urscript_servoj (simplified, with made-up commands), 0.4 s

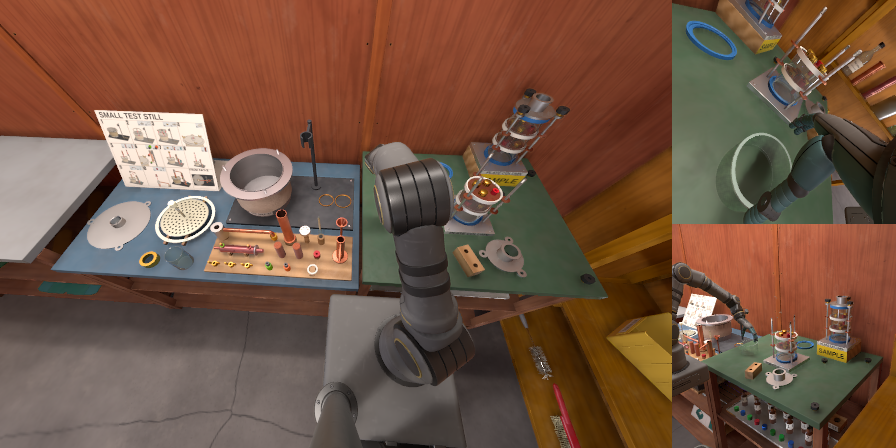R joints -33 32 -27 101 -25 62 118, 472 -29 80, 0 0 -100, -10 -100 0, 81, tips 13 -23 97, 18 101 97, 3 101 99. Torso joints 508. Base. Camera 10 163 666, 54 3 -84, 6 -100 0
servoj([-0.5674, 0.5534, -0.4650, 1.7599, -0.4410, 1.0898, 2.0621])
rq_move(0)
set_thumb([0.013, -0.023, 0.097])
set_index([0.018, 0.101, 0.097])
set_middle([0.003, 0.101, 0.099])
set_torso([0.508])
set_base([0.000, 0.000, 0.0000])

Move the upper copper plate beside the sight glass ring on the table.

servoj([-0.5335, 0.3672, -0.4978, 1.7574, -0.5362, 1.1136, 1.8160])
set_thumb([0.013, -0.011, 0.103])
set_index([0.018, 0.088, 0.104])
set_middle([0.004, 0.089, 0.105])
set_base([0.000, 0.000, -0.0001])
